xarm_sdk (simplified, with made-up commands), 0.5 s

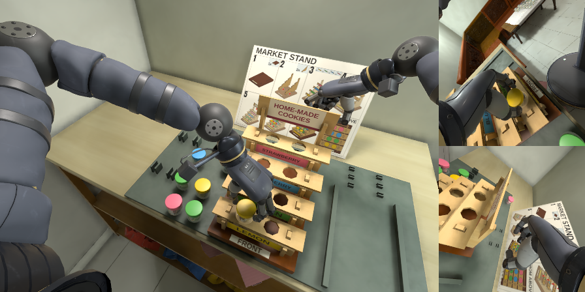R 661 -60 1000, 0 0 -100, 26 97 0, 26, tips 16 19 107, 16 75 108, 6 43 74, -10 40 66, -21 39 60. L 375 62 916, 1 1 -100, 23 97 1, 44, tips 15 -15 125, 24 -74 126, 6 -74 126, -10 -41 56, -22 -42 51. Base. Head 22 46. Camera 125 30 1374, 64 26 -72, 38 -93 0
right.set_servo_cartesian([661.0, -60.1, 999.5, 179.9, 0.0, 165.1])
right.set_gripper_position(226)
right.move_thumb(16.0, 18.7, 106.9)
right.move_index(16.3, 75.3, 107.7)
right.move_middle(6.3, 43.2, 73.7)
right.move_ring(-9.8, 40.2, 65.9)
right.move_little(-21.5, 39.1, 59.6)
left.set_servo_cartesian([375.2, 61.9, 916.4, 179.2, 0.6, 166.8])
left.set_gripper_position(390)
left.move_thumb(15.2, -15.1, 124.7)
left.move_index(23.9, -74.5, 125.7)
left.move_middle(5.9, -73.9, 125.8)
left.move_ring(-10.0, -41.4, 56.2)
left.move_little(-21.8, -41.8, 50.9)
base.move(0.0, 0.0, 0.0)
head.move(22.1, 46.0)

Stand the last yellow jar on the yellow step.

right.set_servo_cartesian([661.0, -60.0, 999.6, 179.9, 0.0, 165.1])
right.set_gripper_position(227)
right.move_thumb(16.0, 18.8, 106.9)
right.move_index(15.9, 75.0, 107.6)
right.move_middle(6.3, 43.2, 73.8)
right.move_ring(-9.8, 40.1, 66.0)
right.move_little(-21.3, 39.1, 59.9)
left.set_servo_cartesian([375.4, 61.8, 920.4, 179.2, 0.6, 166.8])
left.set_gripper_position(495)
left.move_thumb(15.1, -10.4, 124.7)
left.move_index(23.9, -83.0, 125.7)
left.move_middle(5.9, -83.4, 125.8)
left.move_ring(-10.0, -40.0, 61.2)
left.move_little(-20.9, -39.5, 56.1)
